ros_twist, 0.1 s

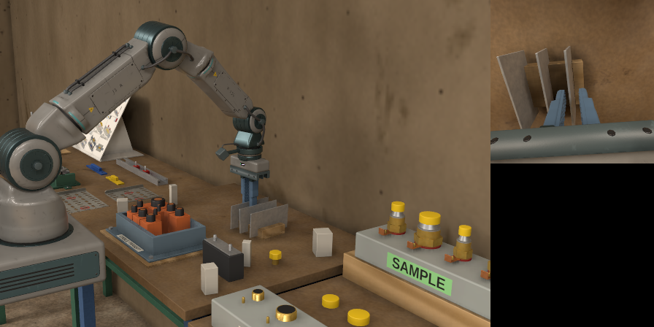R 656 69 72, 1 -1 -100, -11 99 -1, 19. Base. Camera -293 -1347 629, 53 81 -26, 84 -55 1

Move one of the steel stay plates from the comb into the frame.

twist: {linear: {x: 0.002, y: -0.001, z: -0.005}, angular: {x: 0.00, y: 0.00, z: 0.00}}
gripper: {position: 0.000}
cmd_vel: {linear: {x: 0.000, y: 0.000}, angular: {z: 0.00}}
